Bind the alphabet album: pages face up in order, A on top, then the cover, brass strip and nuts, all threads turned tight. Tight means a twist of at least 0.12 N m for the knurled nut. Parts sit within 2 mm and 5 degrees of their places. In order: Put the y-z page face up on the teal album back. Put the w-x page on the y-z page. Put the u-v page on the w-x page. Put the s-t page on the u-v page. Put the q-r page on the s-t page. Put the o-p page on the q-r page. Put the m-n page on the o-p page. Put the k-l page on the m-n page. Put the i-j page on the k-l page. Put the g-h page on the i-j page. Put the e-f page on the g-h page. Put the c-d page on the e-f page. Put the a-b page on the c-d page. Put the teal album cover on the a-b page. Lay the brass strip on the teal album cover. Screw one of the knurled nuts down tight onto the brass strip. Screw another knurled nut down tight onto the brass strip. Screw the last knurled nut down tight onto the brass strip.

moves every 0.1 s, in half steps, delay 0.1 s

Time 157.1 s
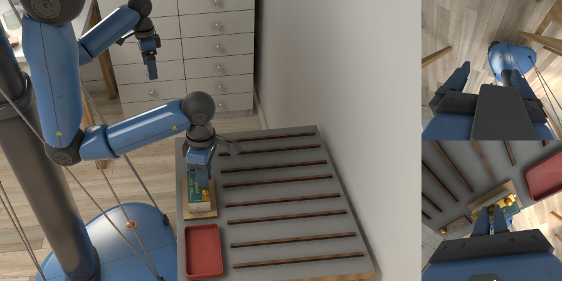C542 R487704440500600500459500409014e410664435 L439701569500600500529500404094e376662525

R500502500500620500500
R500502500500620500500
R500502500500620500500
R500502500500620500500
R500502500500620500500
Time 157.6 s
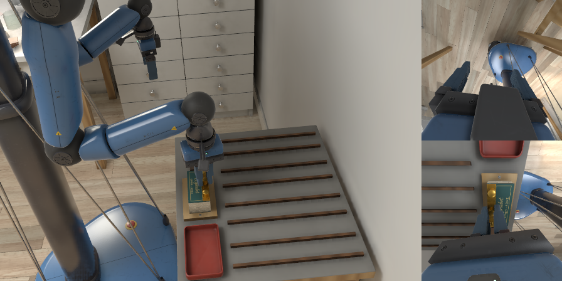C542 R487704440500600500400500496014e410664435 L439701569500600500529500404094e376662525

R500502500500620500500
R500502500500622500500
R500502500500622500500
R500502500500620500500
R500502500500620500500
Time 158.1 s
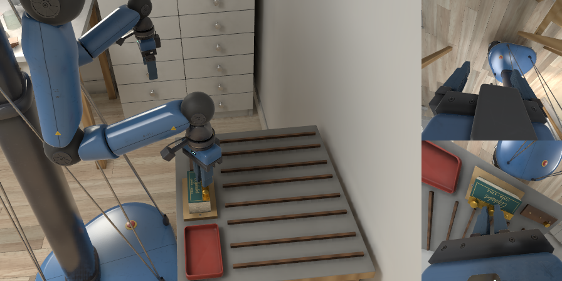C542 R487704440500600500453500588014e409664435 L439701569500600500529500404094e376662525

R500502500500620500500
R500502500501620502500
R500502500501620502500
R500502500500620500500
R500502500498620501500
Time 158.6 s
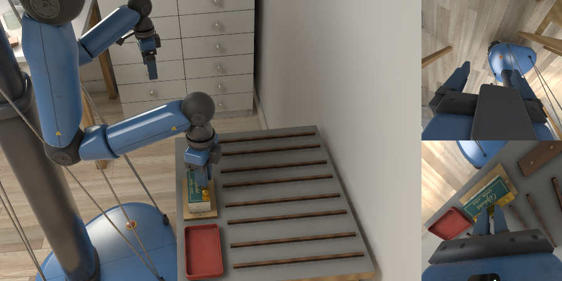C542 R487704440500600500558500581014e409664435 L439701569500600500529500404094e376662525

R500502500500622500500
R500502500500620500500
R500502500500620500500
R500502500500620500500
R500500500500620500500
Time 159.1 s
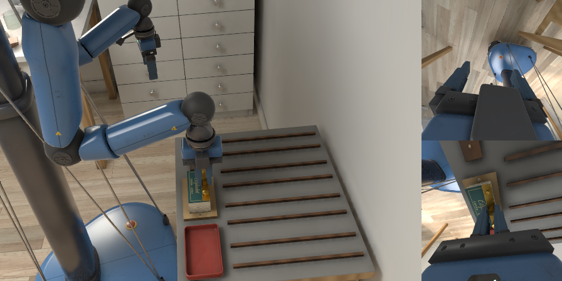C542 R487704440500600500599500483014e409664435 L439701569500600500529500404094e376662525

R500500500500622500500
R500502500500620500500
R500500500500610500500
R500500500500570500500
hold
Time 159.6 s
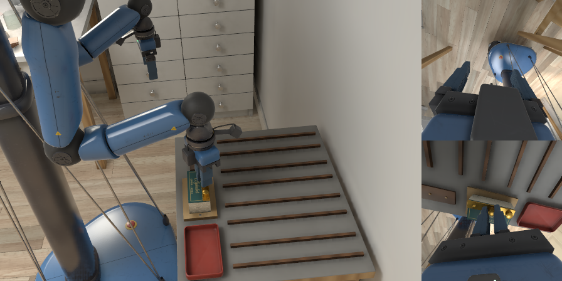C542 R487704440500600500533500406014e409664435 L439701569500600500529500404094e376662525

hold
hold
R500500500500500500506
hold
hold
hold
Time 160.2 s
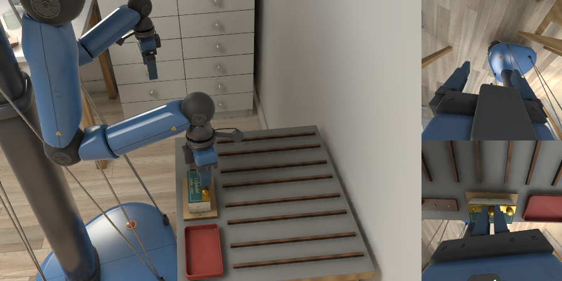C542 R487704440500600500529500404020e409664435 L439701569500600500529500404094e376662525

hold
hold
R500500500500472500500
R500500500500426500500
R500500500500394500500
R500500500500384500500
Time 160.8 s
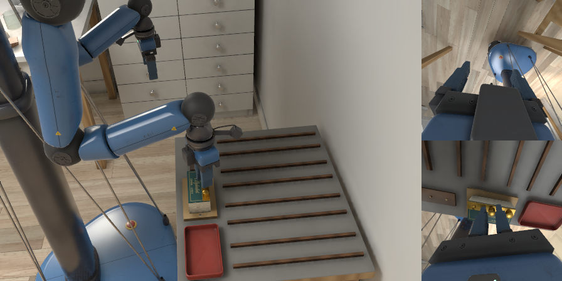C542 R487704440500600500561500421020e409664435 L439701569500600500529500404094e376662525

R500500500500382500500
R500500500500380500500
R500500500500380500500
R500500500500382500500
R498500501500382500500
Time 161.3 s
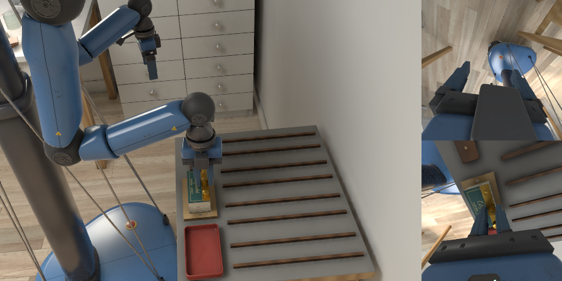C542 R487704440500600500598500521020e409664435 L439701569500600500529500404094e376662525

R498498501500382500500
R500498500500382500500
R500500500501382502500
R500500500501382502500
R500500500500380500500
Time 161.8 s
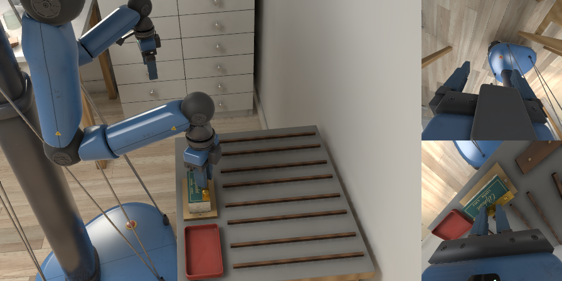C542 R487704440500600500524500597020e410664435 L439701569500600500529500404094e376662525

R500500500500382500500
R500500500500382500500
R500500500502382499500
R499500498502382499500
R499498498500380500500
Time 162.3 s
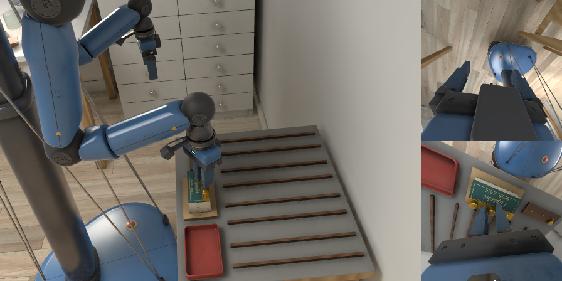C542 R487704440500600500423500564020e409664435 L439701569500600500529500404094e376662525

R500498500500380500500
R500500500500382500500
R500500500500382500500
R500500500500382500500
R500500500500382500500
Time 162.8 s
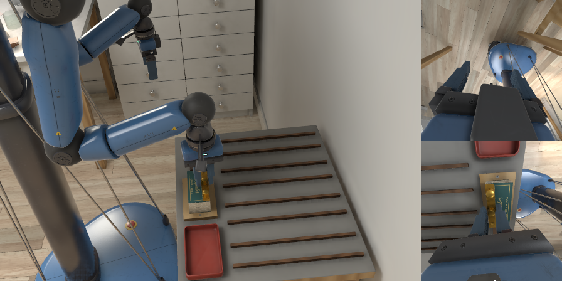C542 R487704440500600500409500459020e410664435 L439701569500600500529500404094e376662525

R500500500502382499500
R500500500502382499500
R500500500500408500492
R500498500500456500500
R500498500500488500500
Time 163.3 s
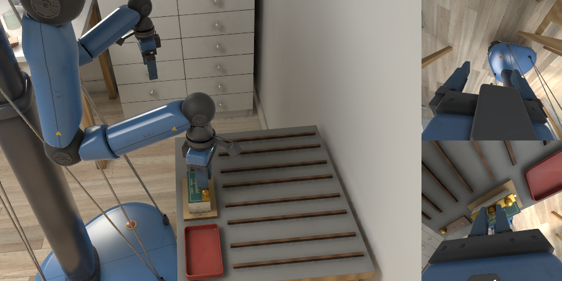C542 R487704440500600500482500402019e410664435 L439701569500600500529500404094e376662525

hold
R500500500500528500500
R500500500500576500500
R500500500500608500500
R500500500500616500500
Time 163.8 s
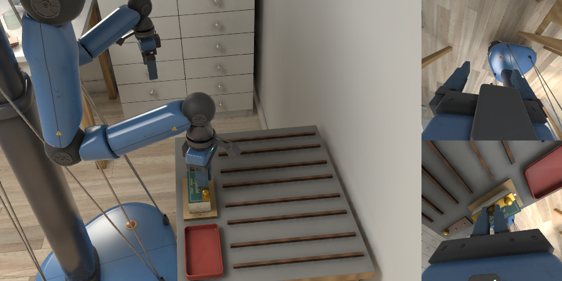C542 R487704440500600500449500414014e410664435 L439701569500600500529500404094e376662525

R500500500498618501500
R500500500498618501500
R500500500500618500500
R500500500500618500500
R500500500498620501500
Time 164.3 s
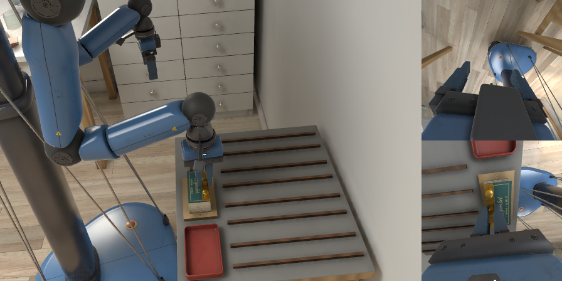C542 R487704440500600500400500507014e410664435 L439701569500600500529500404094e376662525

R500500500498620501500
R500500500500618500500
R500500500500618500500
R500500500500618500500
R500500500500618500500
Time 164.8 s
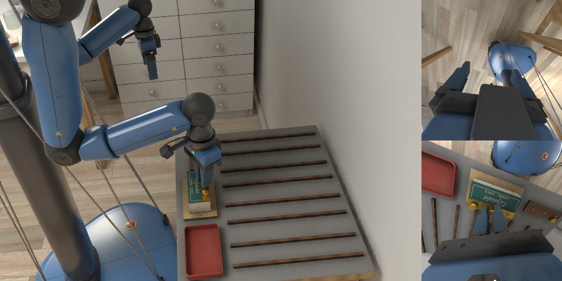C542 R487704440500600500464500593014e410664435 L439701569500600500529500404094e376662525

R500500500500618500500
R500500500500618500500
R500500500498620501500
R500500500498620501500
R500500500500618500500
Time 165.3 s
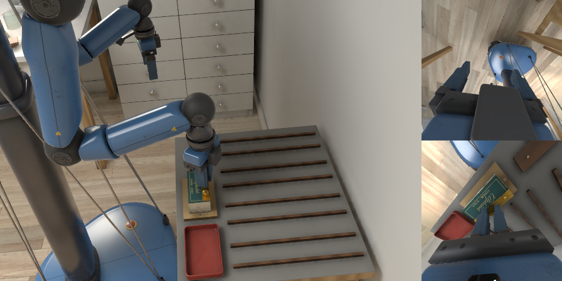C542 R487704440500600500568500573014e410664435 L439701569500600500529500404094e376662525

R500498500500618500500
R500498500500618500500
R500500500500618500500
R500500500499618498500
R500498500498618501500
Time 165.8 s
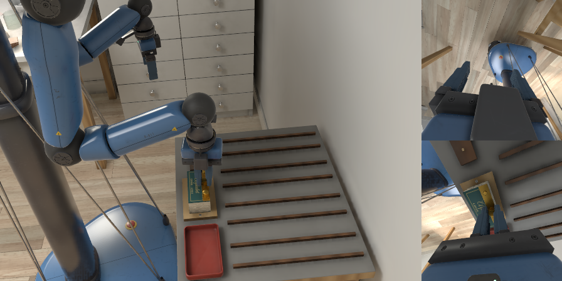C542 R487705440500600500596500471014e409664435 L439701569500600500529500404094e376662525

R500498500500618500507
R500500500500618500500
R500500500500594500500
R500498500498546501500
hold
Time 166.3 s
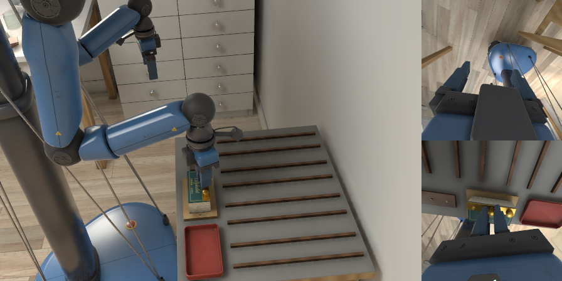C542 R487704440500600500530500405021e410664435 L439701569500600500529500404094e376662525

R500500500
hold
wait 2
R500500500502450499500
R500500500502400499500
R500500500500382500500
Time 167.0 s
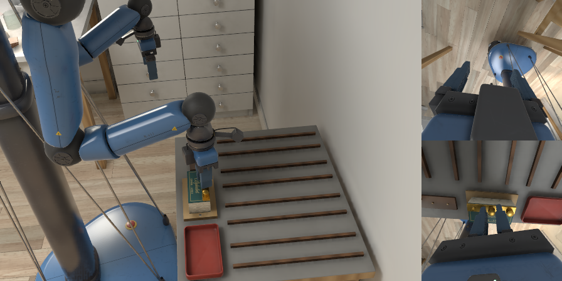C542 R487705440500600500553500415021e409664435 L439701569500600500529500404094e376662525

R500498500500382500500
R500498500500382500500
R500500500502382499500
R500500500502382499500
R500500500500382500500
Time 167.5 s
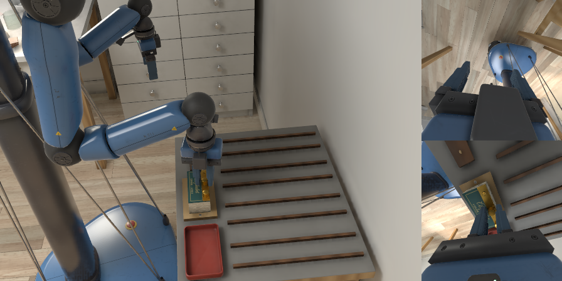C542 R487704440500600500600500510021e409664435 L439701569500600500529500404094e376662525

R500500500500382500500
R500500500500382500500
R500500500500382500500
R500500500500380500500
R500498500500382500500
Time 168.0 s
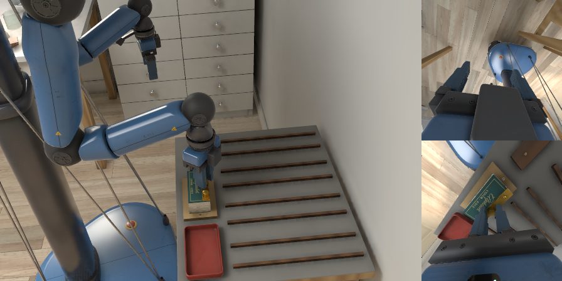C542 R487705440500600500535500594021e409664435 L439701569500600500529500404094e376662525

R500498500500382500500
R500500500500380500500
R500500500500382500500
R500500500500382500500
R500500500500382500500
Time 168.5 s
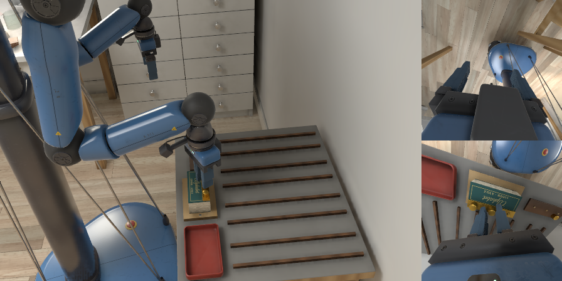C542 R487704440500600500431500572021e409664435 L439701569500600500529500404094e376662525

R498500501500382500500
R498500501500382500500
R500500500500382500500
R500500500500382500500
R500498500500380500500
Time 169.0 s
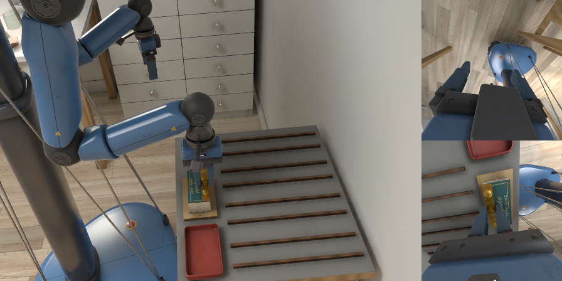C542 R487705440500600500405500469021e409664435 L439701569500600500529500404094e376662525

R500498500500380500500
R500500500500382500500
R500500500500390500491
R500500500500432500500
R500500500500476500500
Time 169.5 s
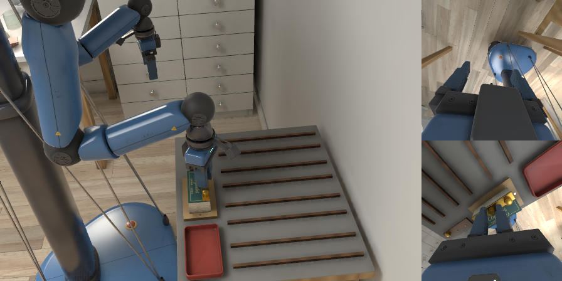C542 R487704440500600500479500402020e409664435 L439701569500600500529500404094e376662525

hold
R500500500500508500500
R500500500500550500500
R500500500500594500500
R500500500500614500500
